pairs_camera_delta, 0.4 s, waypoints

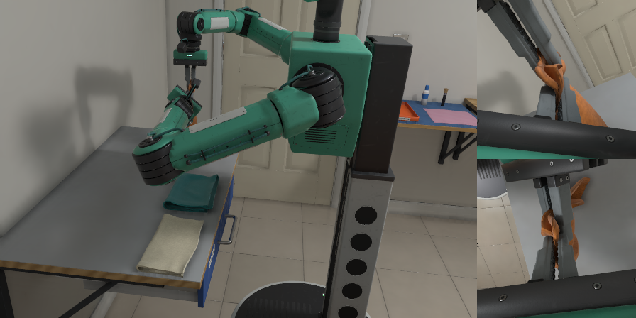R -167 -259 1527, -4 91 41, -100 -6 2, 5. L -175 -228 1541, 4 -41 91, 74 63 24, 4. Base. Camera 1523, 4 -91 -41

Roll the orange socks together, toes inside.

R: position x=+2 y=-14 z=-2 rotation rx=+0.5 ry=-0.5 rz=+0.2 grip=+28 | L: position x=+0 y=+1 z=+0 rotation rx=-0.3 ry=+0.2 rz=-0.2 grip=-4 | base forward=+0 left=+0 turn_left=+0.0
